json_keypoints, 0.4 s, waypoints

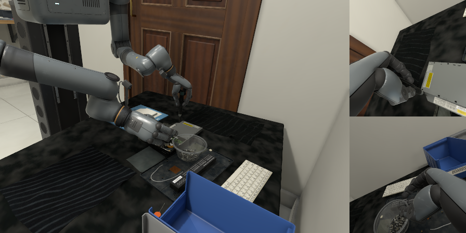R 552 -1 627, 30 81 -50, 94 -35 1, 8, tips 17 29 123, 25 63 125, 6 44 75, -13 40 66. L 423 251 614, -3 4 -100, -65 -76 -1, 8, tips 17 -34 123, 25 -58 124, 6 -59 124, -14 -43 56. Base. Camera 883 -468 960, -50 74 -44, 81 59 7
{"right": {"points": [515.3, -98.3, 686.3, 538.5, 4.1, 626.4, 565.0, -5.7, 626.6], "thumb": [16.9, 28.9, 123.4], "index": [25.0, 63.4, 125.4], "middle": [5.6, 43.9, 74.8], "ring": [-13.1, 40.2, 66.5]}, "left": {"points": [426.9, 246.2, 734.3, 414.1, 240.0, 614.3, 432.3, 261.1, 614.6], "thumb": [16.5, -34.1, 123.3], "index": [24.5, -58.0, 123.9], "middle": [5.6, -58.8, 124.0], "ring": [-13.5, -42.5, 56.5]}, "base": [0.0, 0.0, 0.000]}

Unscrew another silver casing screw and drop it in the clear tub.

{"right": {"points": [515.2, -98.6, 686.7, 538.4, 3.8, 626.9, 565.0, -6.0, 627.1], "thumb": [16.2, 29.6, 124.1], "index": [24.8, 63.5, 125.4], "middle": [5.6, 43.9, 74.3], "ring": [-13.2, 40.2, 66.1]}, "left": {"points": [427.5, 244.5, 736.9, 413.6, 249.6, 617.4, 433.6, 250.3, 616.8], "thumb": [22.0, -70.0, 105.3], "index": [23.5, -38.6, 114.9], "middle": [5.6, -39.6, 113.3], "ring": [-13.4, -42.4, 56.6]}, "base": [0.0, 0.2, 0.000]}
